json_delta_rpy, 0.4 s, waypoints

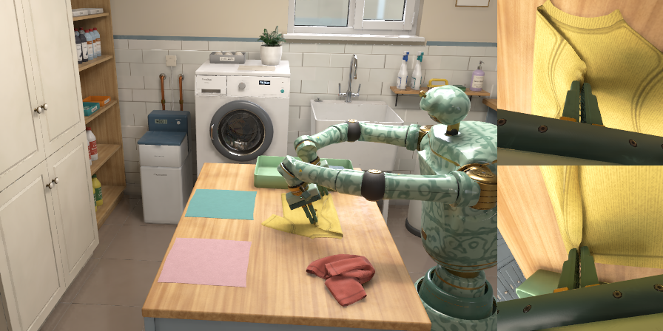R 518 -153 22, -42 -2 -91, 91 5 -42, 4. L 578 84 25, -42 -3 -91, 91 2 -42, 4. Base. Camera 721 1539 778, 6 -93 -36, -100 -6 1

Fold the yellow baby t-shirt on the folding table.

{"right": {"position": {"x": 3.5, "y": -0.1, "z": 4.0}, "grip": 0.31}, "left": {"position": {"x": 3.6, "y": 0.1, "z": 4.3}, "grip": 0.31}, "base": {"forward": 0.0, "left": 0.1, "turn_left": 0.0}}
